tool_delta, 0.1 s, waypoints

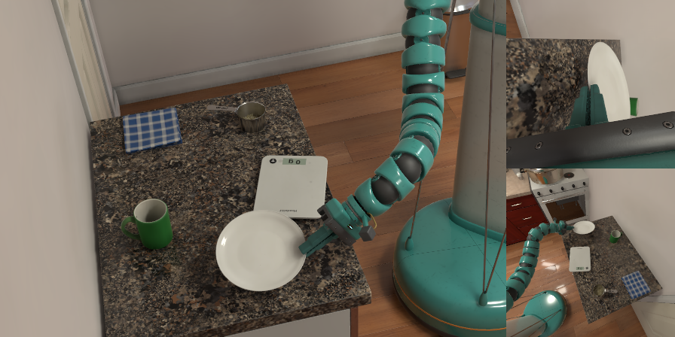R 0 1298 1147, -82 49 -30, -46 -87 -17, 3. Camera 2251, -6 67 74, 100 9 0

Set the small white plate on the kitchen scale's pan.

R501501499500500500497
